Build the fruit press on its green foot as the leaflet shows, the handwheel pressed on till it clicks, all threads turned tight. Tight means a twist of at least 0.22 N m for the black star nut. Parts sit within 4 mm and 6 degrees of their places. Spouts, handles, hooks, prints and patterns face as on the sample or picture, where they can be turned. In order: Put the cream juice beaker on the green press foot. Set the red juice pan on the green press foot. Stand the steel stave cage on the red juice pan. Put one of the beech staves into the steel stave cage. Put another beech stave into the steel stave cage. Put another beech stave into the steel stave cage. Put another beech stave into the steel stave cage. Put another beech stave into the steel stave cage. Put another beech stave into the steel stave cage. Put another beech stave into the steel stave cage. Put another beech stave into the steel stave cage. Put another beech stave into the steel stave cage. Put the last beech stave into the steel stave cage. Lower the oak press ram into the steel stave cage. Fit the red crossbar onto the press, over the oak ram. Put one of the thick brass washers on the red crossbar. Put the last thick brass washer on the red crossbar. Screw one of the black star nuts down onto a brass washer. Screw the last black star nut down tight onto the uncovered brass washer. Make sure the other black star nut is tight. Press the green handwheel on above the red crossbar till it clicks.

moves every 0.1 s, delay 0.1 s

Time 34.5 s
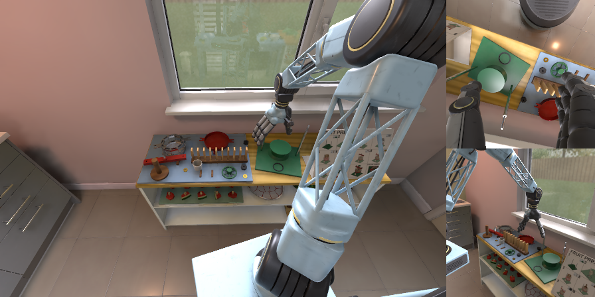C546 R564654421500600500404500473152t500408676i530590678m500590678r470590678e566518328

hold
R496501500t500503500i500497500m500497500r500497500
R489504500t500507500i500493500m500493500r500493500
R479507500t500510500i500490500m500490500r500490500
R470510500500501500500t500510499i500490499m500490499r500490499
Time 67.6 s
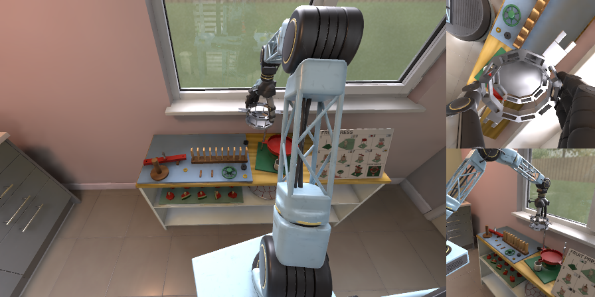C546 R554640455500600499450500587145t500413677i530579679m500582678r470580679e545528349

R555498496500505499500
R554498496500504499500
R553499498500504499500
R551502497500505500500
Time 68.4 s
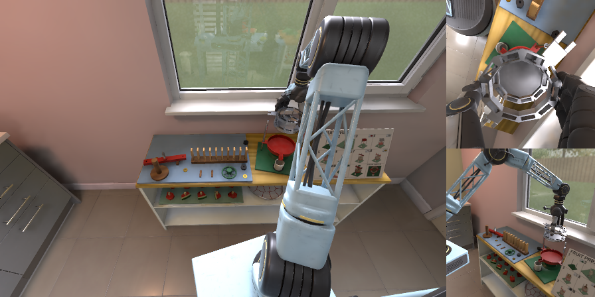C546 R593647452500600499460501592145t500413677i530579679m500582678r470580679e561532351

R500520499
R500512499
R499504499
hold
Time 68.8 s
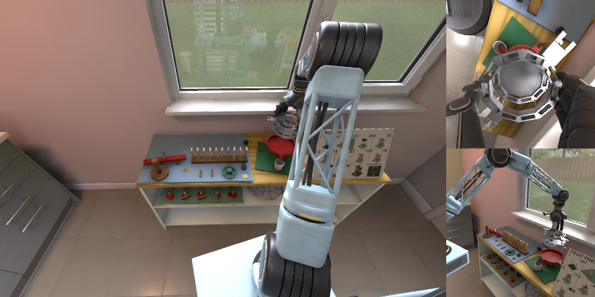C546 R593656452500600499461501592145t500413677i530579679m500582678r470580679e562535354

Rt500523505m500480503
R500498500
R500499500
R499505501
R499511501501500501500i500487502r500486502
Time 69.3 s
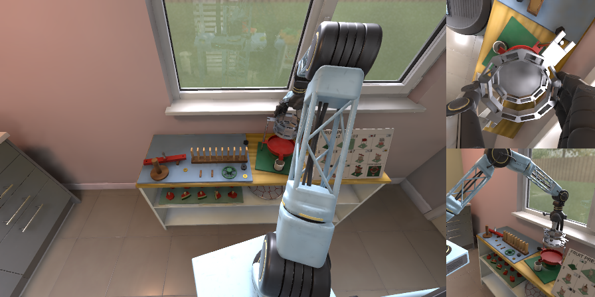C546 R593656452500600499461501592145t500412676i530578679m500581678r470579679e562535354

R499517501
R500519500
R500516500
R500509499
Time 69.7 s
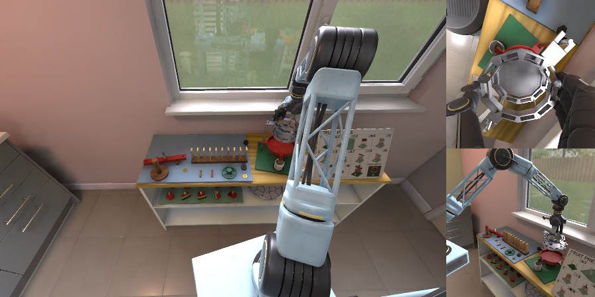C546 R592664453499600500461500592145t500412676i530578679m500580678r470578679e563538357

R500503499
hold
hold
hold
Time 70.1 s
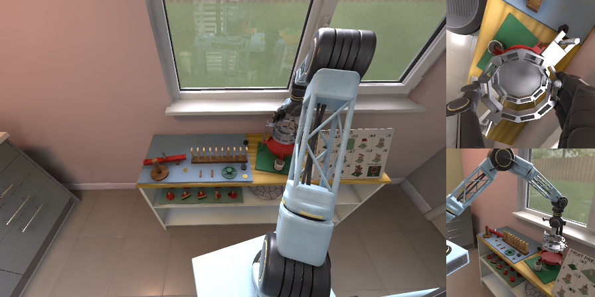C546 R592666453500600500461500592145t500412676i530578679m500580678r470578679e563539358

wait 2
R500502499
R500507499
R500512500
R500516500
